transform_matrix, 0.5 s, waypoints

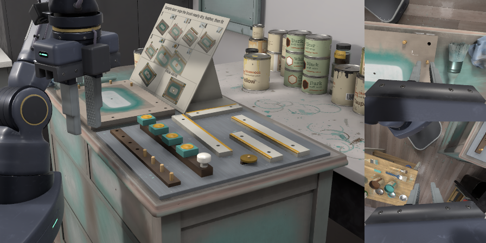R 352 -182 238, 0 0 -100, 50 86 -1, 26. L 26 676 59, 0 0 -100, -58 81 0, 20. Base. Camera 587 -814 480, -14 93 -35, 99 14 -1
right matrix: -0.864 0.503 -0.005 0.352 0.503 0.864 -0.004 -0.182 0.002 -0.006 -1.000 0.238; gripper: 0.026
left matrix: -0.813 -0.583 -0.002 0.026 -0.583 0.813 0.001 0.676 0.001 0.002 -1.000 0.059; gripper: 0.020
base: 0.000 0.000 0.000

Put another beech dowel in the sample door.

right matrix: -0.864 0.503 -0.006 0.352 0.503 0.864 -0.002 -0.184 0.004 -0.005 -1.000 0.237
left matrix: -0.812 -0.583 -0.002 0.138 -0.583 0.812 0.004 0.507 0.000 0.005 -1.000 0.079; gripper: 0.024
